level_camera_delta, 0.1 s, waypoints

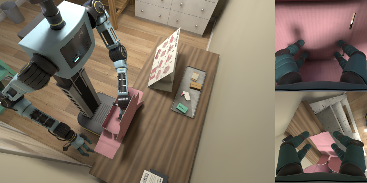R -298 1045 147, 48 82 -31, -41 52 75, 56, tips 19 -36 131, 19 36 131, -19 36 131, -19 -36 131. L -76 1096 389, 1 100 -1, 41 0 91, 79, tips 18 47 131, 19 -48 131, -19 -44 131, -19 45 131. Base. Camera 1113, 0 89 46, 100 0 0

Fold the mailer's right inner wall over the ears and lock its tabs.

R502502487489492498500t500500500m500500500r500500500 L500512504501499502485t500498500i500504500m500500501r500500501 B501500500
